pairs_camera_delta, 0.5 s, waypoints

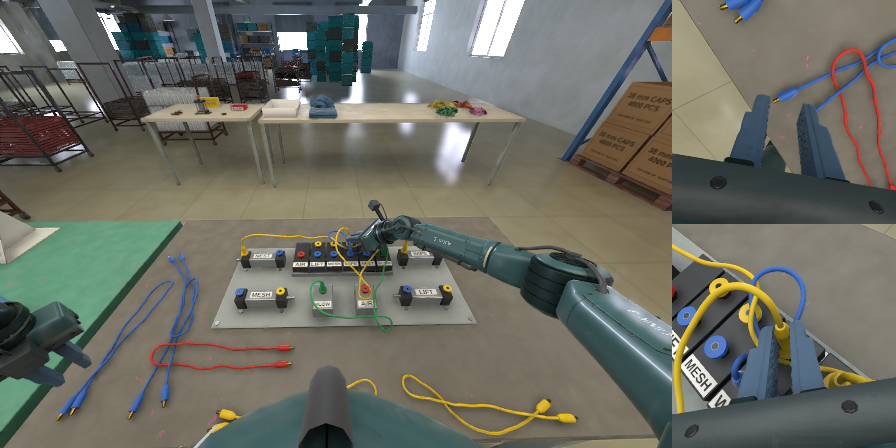R 51 47 738, -64 17 75, 60 -50 62, 11. L -457 248 384, 0 78 63, 62 -49 62, 24. Base. Head -2 39. Camera 586, 0 -78 -63

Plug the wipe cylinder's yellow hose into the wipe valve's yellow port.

R: position x=+1 y=+8 z=+5 rotation rx=+0.3 ry=+0.4 rz=-0.3 grip=-11 | L: position x=+0 y=-1 z=+3 | base forward=+0 left=+0 turn_left=+0.0 | head pan=+0.1 tilt=+0.0
